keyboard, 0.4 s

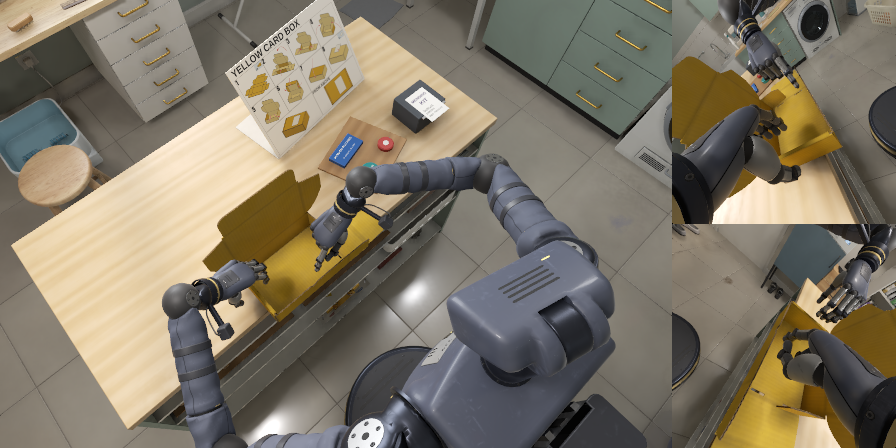R -22 1068 450, 0 100 1, -75 0 -67, 0, tips 33 78 94, 29 110 122, 5 40 64, -10 37 59, -22 37 54. L -215 1046 333, 8 99 8, -69 11 -72, 61, tips 15 -9 125, 21 -85 126, 4 -85 125, -12 -86 122, -27 -86 110. Base. Camera 2025, -1 90 44, 100 1 0

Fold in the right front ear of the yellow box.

R> d101 r4 w32 e12 L> d49 f60 w52 k5 e1 j6 x22 thumb 0 -8 0 index 0 8 0 middle 0 8 0 ring 0 8 0 little 0 6 0
